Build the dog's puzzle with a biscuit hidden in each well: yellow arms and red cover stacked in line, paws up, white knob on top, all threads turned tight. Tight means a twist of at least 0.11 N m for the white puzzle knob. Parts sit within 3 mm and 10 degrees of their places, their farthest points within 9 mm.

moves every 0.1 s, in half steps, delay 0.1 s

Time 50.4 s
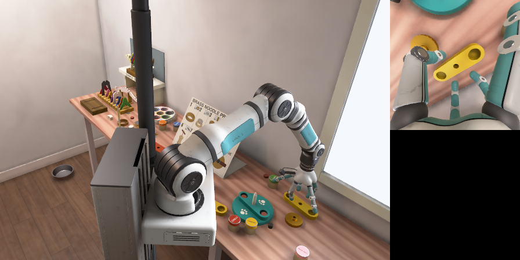C531 R621727499498600498583502556069t500458646i612463629m526534647r475534647l387463629e559596457

hold
R499496499
hold
hold
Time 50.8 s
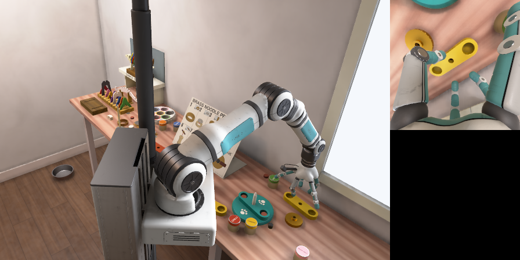C531 R623725501500600500583500556068t500458646i612463629m525534646r475534647l387463629e559595457

hold
R505520493
R513542488500498500500
R518558484500496500500
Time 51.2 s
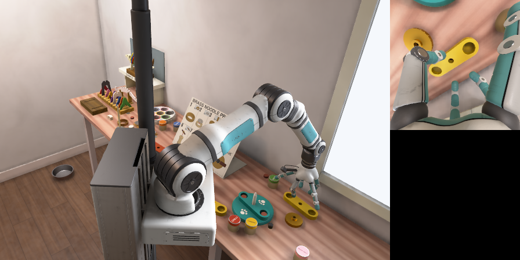C531 R624729500500600500582500557068t500458646i612463629m525534646r475534647l387463629e560599457

R518558487500496500500
R508550490
R500536494
R497522497501500499500
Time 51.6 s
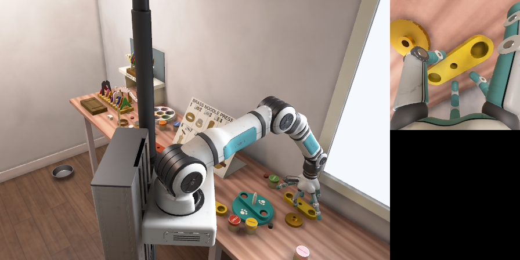C531 R627740498500600499581501558068t500458646i612463629m525534646r475534647l387463629e563609458

R499514499
R499506499
hold
hold
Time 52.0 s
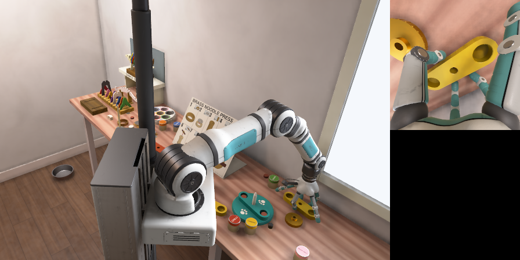C531 R627743498500600500581500558068t500458646i612463629m525534646r475534647l387463629e564610458

hold
R499484499
R497466497
R494448497
R490434498
